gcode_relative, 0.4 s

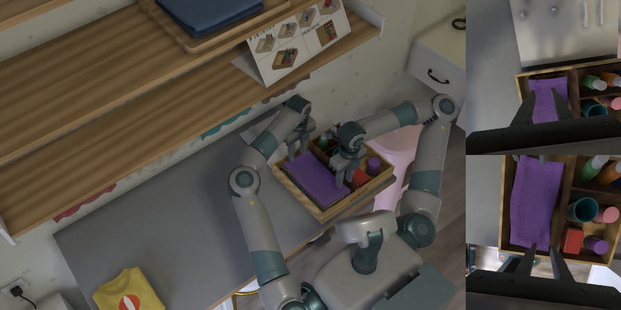R 385 -252 104, 0 1 -100, 0 -100 -1, 36. L 582 -197 111, 1 -1 -100, 0 -100 1, 42. Base. Camera -320 573 1588, 55 -30 -78, -57 -82 -8

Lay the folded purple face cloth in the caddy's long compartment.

T1 G91 G1 X-8.7 Y2.1 Z25.2 A0.2 B0.0 C0.1 S55.6
T2 G91 G1 X-6.0 Y57.4 Z8.5 A0.1 B0.0 C0.0 S64.5
